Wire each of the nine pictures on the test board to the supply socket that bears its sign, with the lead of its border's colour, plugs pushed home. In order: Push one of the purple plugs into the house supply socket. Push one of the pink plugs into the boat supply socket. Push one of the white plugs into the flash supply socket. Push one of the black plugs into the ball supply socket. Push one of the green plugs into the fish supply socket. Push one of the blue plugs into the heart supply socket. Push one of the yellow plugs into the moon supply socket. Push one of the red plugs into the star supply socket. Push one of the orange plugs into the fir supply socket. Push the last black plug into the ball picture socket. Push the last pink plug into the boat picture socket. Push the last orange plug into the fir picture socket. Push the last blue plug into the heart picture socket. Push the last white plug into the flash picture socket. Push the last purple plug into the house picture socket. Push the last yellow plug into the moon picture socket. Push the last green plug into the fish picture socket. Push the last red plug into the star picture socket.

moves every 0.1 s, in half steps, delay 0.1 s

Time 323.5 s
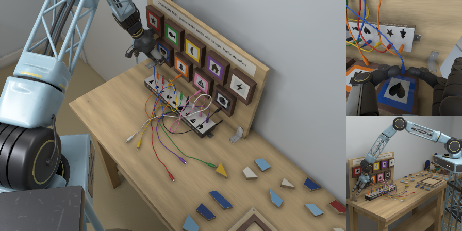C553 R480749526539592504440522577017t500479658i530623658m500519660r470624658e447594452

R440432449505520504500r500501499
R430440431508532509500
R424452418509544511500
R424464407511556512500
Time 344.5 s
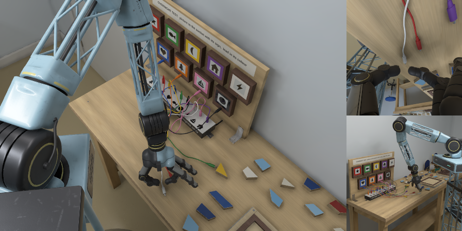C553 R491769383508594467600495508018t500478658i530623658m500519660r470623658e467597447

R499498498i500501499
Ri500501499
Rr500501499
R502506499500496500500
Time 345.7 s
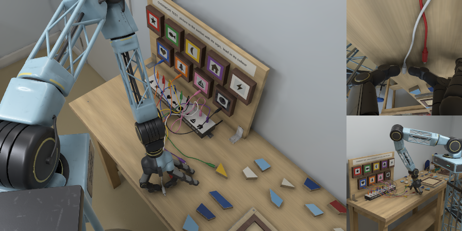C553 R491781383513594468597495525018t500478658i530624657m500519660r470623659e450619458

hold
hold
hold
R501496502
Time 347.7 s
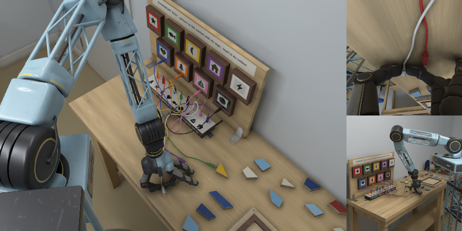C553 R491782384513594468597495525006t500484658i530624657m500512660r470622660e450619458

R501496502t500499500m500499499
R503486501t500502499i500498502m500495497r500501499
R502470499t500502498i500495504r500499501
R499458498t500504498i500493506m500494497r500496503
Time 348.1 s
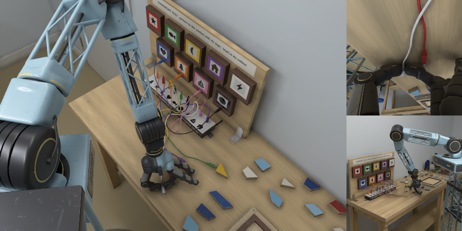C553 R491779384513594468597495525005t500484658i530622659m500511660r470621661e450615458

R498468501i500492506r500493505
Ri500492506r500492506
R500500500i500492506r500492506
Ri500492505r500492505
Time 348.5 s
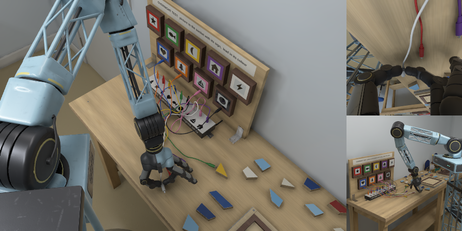C553 R491775384514594468597494525005t500484658i530613666m500511660r470612667e450611457

R500498500t500505497i500492505m500493496r500492505
R501490502498494501500t500507496i500492505m500489495
R503478505497488502500i500493504m500488494r500495503
R507454510494476502500t500508495i500494503
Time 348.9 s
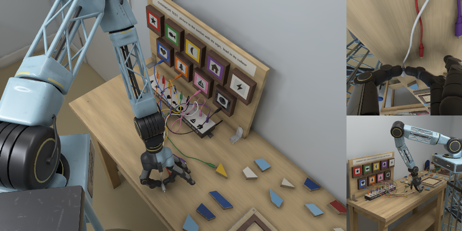C553 R491773384514594468596496529004t500484658i530603672m500511661r470604672e450608456

R510432515491464501500t500509495m500487493
R513416523488452503500i500498501m500486492e445420486
R518408527484446506500t500510494m500485491e455406475
R527410530484440508500t500511494i500501500m500484491e474400464
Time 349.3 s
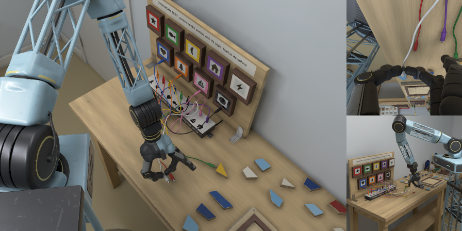C553 R494757389522592466582501557004t500484658i530600674m500511661r470602673e440593453

R532420534485438510500t500511493i500503499m500484490r500501499e499400455
R536428536488440511500i500504498m500483490e529400442
R539434537489442512500t500512493i500503498m500482489r500503498e557398426
R541438537488440511500t500512492i500503498m500481488e568402419
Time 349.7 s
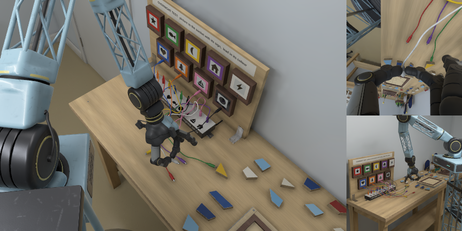C553 R502740397529591470545514588004t500484658i530604672m500511661r470604672e443572442

R543440539487438509500t500513492e561414421
R541448540483438507500m500480487e550432431
R541456540481438503500e530454451
R545466542477436501500t500514491m500479486e511476473
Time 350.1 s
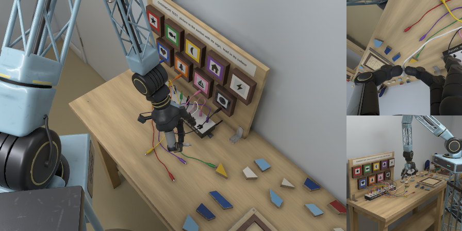C553 R511730405538589474502527596004t500484658i530605671m500511661r470605671e454557428

R547472546477436501500
R551474548477438501500t500515490i500499501m500477485r500499500
R558472551478438503500
R565474555483442504500i500498501m500476484r500498501
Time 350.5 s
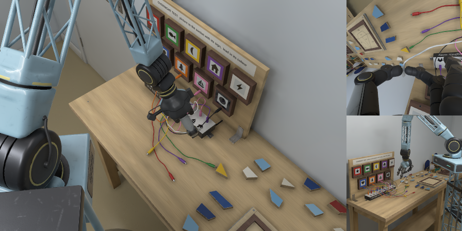C553 R520725414546586478465540585004t500484658i530605671m500511661r470604672e454555425

R574476561490448507500t500516489i500497501m500475483
R581482564499458510500
R585488566509470511500t500517488i500498501m500474482r500498501
R582496563514480510500
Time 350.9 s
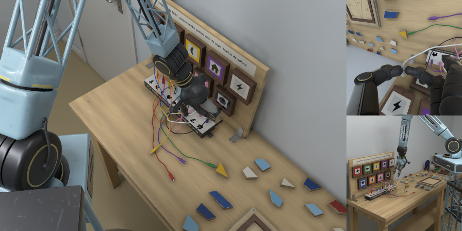C553 R536722427546589491439539569004t500484659i530602673m500511661r470602672e462554421

R574502557514490507500t500518488i500498501m500473481r500497501
R558504543513496506500
R539502530509498503500t500519487i500498501m500472480r500498501
R521500517i500498501m500471479r500498501
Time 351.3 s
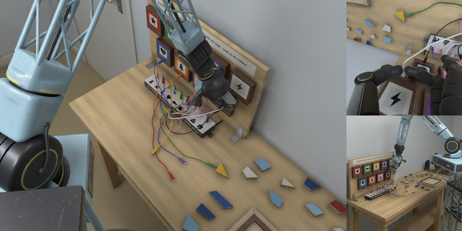C553 R549723437542591500434531568004t500484659i530599674m500511661r470599674e474555415

R508498509t500518487i500497502m500472480r500498502
Rt500515490i500494503m500477485r500495503
Rt500511492i500492503m500482489r500493503
Rt500510493i500495502m500484490r500495502
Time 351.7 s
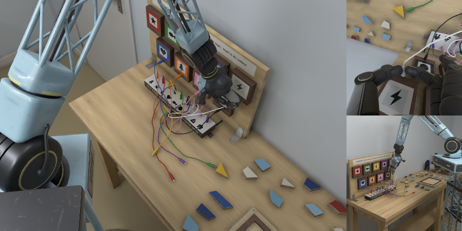C553 R550723438542591500434530568004t500484659i530594676m500511661r470595676e475556415

Ri500499500r500499500
Ri500502500
R505500504500502500500
R509500511501504502500
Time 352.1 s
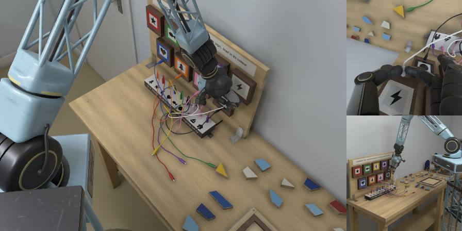C553 R550723438542591500434530569004t500484659i530594677m500511661r470593677e475556414

R514500514499504503500
R515500512
R511500509
hold
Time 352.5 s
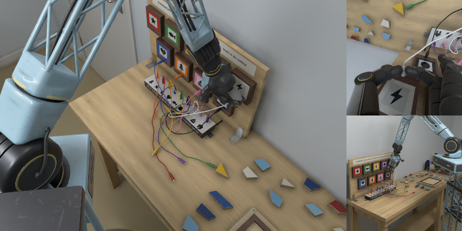C553 R553723440541591499435530570004t500484659i530594677m500511661r470593676e482556410

R502500503
hold
hold
hold
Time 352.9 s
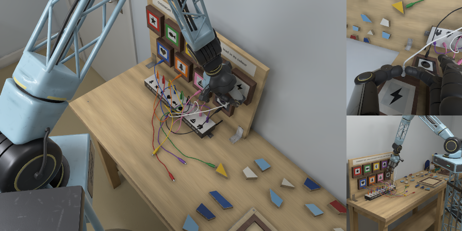C553 R553723441541591499435530570004t500484659i530594677m500511661r470593676e482556410

R498498501502500499500
R501498502
R504498502502500499500
R507500503501502497500
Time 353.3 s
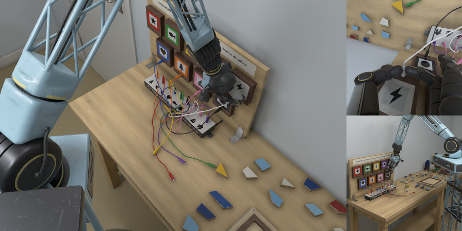C553 R553723441542591500435529570004t500484659i530594677m500511661r470593676e481556411

R507500503
R503500505
R505498504
R507498503t500512492i500501499m500481488r500501500
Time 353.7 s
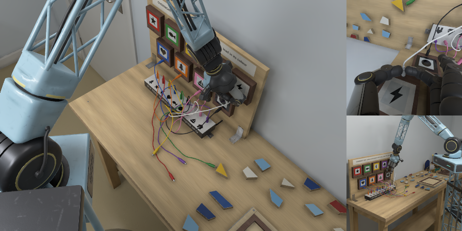C553 R554723442542591500436530571004t500484658i530594677m500511661r470593676e481557412

Rt500514490m500478485
Rt500516489m500475483
R504500502t500518488m500472480
Rt500519486m500470477
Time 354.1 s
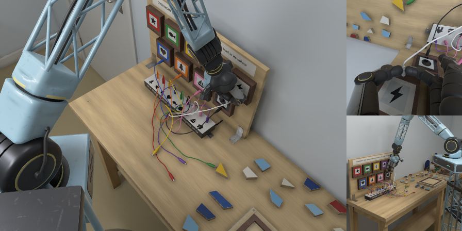C553 R554723442542591500436530570004t500484658i530595676m500512661r470595676e481557412

Rt500520485m500468476
R504498502t500519486i500499500m500470477
R502498503500496500500t500516489i500498501m500474482r500499500
R501498504499492503500t500513491m500479486r500498501
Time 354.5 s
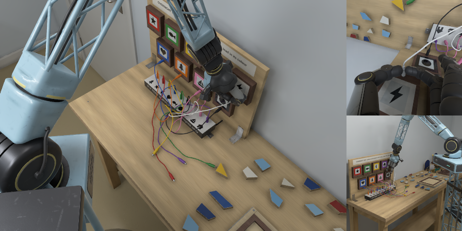C553 R554723442542591500434530569004t500484659i530594676m500511661r470594677e481557412

R500500507499490503500t500511493m500483490r500499500
R500500507499492503500t500509494m500485491
R498500508498494501500t500508494i500501500m500487492r500501500
R499500506t500508495m500488493
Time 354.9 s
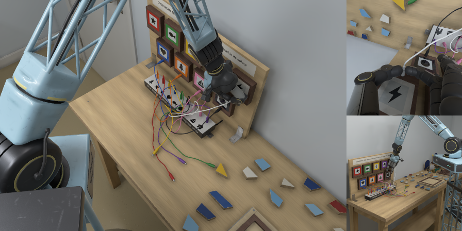C553 R554723443541591501431530566004t500484659i530594677m500511661r470593677e483557410

R501500502t500507495m500489493r500501500
Rm500490494
Rt500507496
Rm500490495
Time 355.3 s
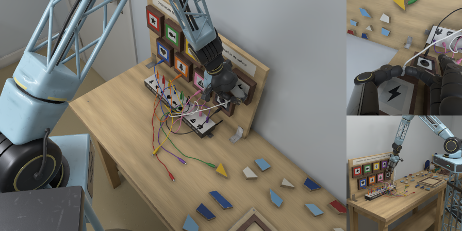C553 R554723443541591501431530566005t500484658i530594677m500511661r470594677e483557410

hold
Rm500491495
hold
Rt500506496
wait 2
R501502502t500511493i500505497m500484490r500505497
Rt500517489i500506497m500474482r500506497
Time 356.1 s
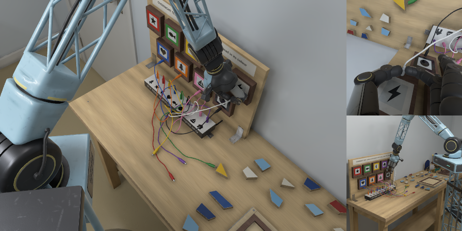C553 R554723443541591501431530566005t500484658i530595676m500511661r470595676e483557410

Rt500521485i500503498m500469476r500503498
R502502503i500499500r500499501
R504502507i500497501m500468476r500497502
R509502511i500497501
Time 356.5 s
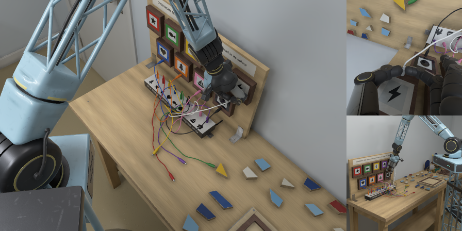C553 R554723443541591501431530566004t500484658i530597675m500511661r470598675e483557410

R514502514i500498501r500497501
R517504515
R514504514
R507504510
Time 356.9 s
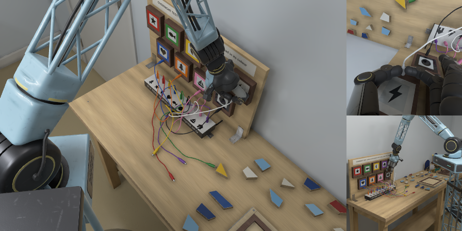C553 R556723444541591501431530565004t500484658i530595676m500511661r470596676e486558409

R499502506
R495502503
R494502502
hold
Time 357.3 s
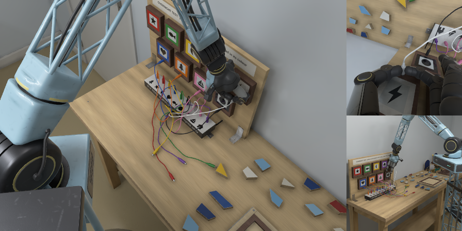C553 R556724443541591502431530566004t500484659i530595676m500511661r470595676e485558409

hold
R499500506
hold
hold
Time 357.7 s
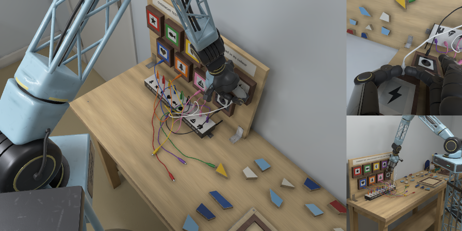C553 R556724443541591501431530566004t500484659i530595676m500511661r470595676e484558410

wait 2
R488500496
R474500486501502502500
R455500468504510502500
R441502450505520504500t500519487i500498501m500473480r500498501e442484529
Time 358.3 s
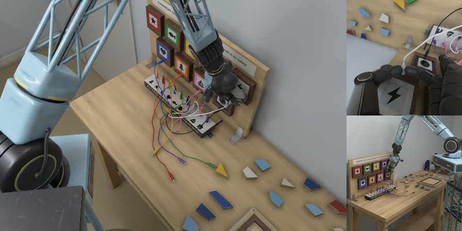C553 R552724442540592501432529567004t500484659i530595676m500511661r470595676e480556412

R431504440508534504500t500516490i500495502m500478485r500495502e439486531
R426506436511546505500t500516489i500497501m500477484r500497501e448486523
R425508434512556507500t500518487i500500501m500474481r500499500e462486511
R428510435513564508500t500520486i500502500m500471478r500502499e477486498
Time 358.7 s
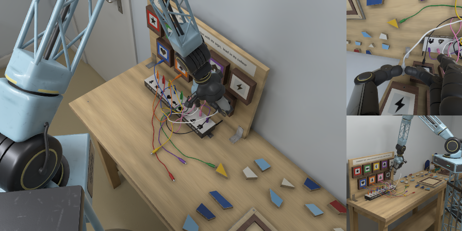C553 R538724429537593498451522584004t500484659i530592677m500511662r470591677e467553418

R432512437512568507500t500521485i500502499m500469476e488490493
R434516440511568505500e495494496
R439522444509566503500r500501500e499502503
R443530447509566503500r500501500e504512509
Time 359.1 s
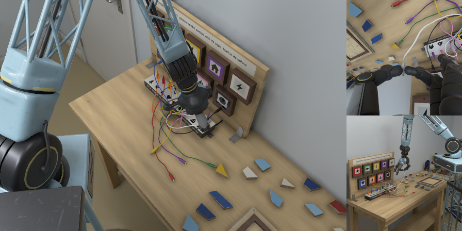C553 R523727415530595489500511599004t500484659i530594676m500511662r470594676e463552419

R447538453508566502500
R452540457507568500500
R454542459504566499500
R455544458504566499500
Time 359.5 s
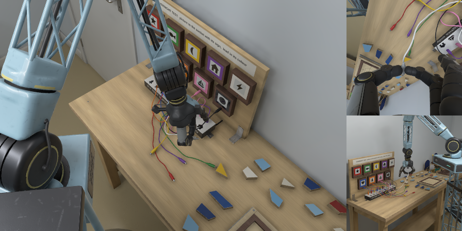C553 R513735406523595482547506588004t500484659i530594676m500511662r470594676e464558424

R455544458503566498500
R455544458502566496500
R454550459501566494500
R454560459500564493500
